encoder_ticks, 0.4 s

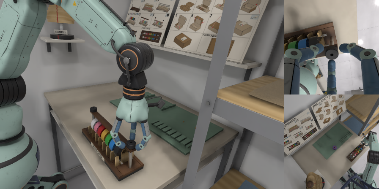R joints 57 15 104 11 55 70, 249 -385 121, 1 -1 -100, -69 -73 0, 37, tips 0 -27 147, 23 13 147, -23 13 147. Torso joints 163. Base. Camera -11 -727 450, 60 71 -37, 78 -62 8
2696,2224,3228,2179,2669,2847,37,0,-27,147,23,13,147,-23,13,147,163,0,0,2048

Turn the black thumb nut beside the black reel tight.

2696,2225,3226,2177,2672,2211,38,0,-27,147,23,14,147,-23,13,147,163,0,0,2048
